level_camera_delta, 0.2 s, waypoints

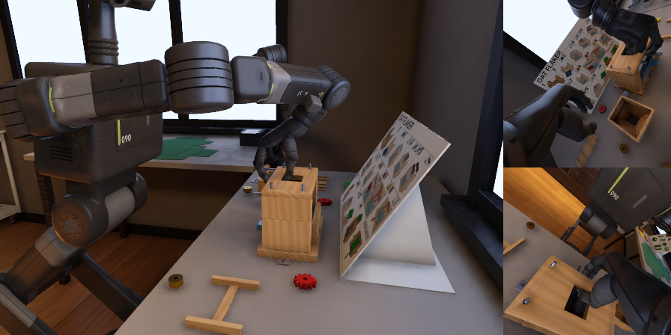R 52 230 716, 1 100 -2, -97 1 26, 26, tips 15 27 124, 23 68 125, 6 68 125, -10 42 56, -22 42 51. L 120 155 957, 0 100 0, -68 0 73, 26, tips 15 -26 124, 24 -67 125, 6 -67 125, -10 -40 66, -22 -39 59. Base. Camera 377, -1 28 96, 100 2 0

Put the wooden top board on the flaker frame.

R500500500500500500506t500495500i500505500m500505500r500499501l500500501 L500500500500500500501t500500500i500501500m500500500r500500500l500500500 B500500500
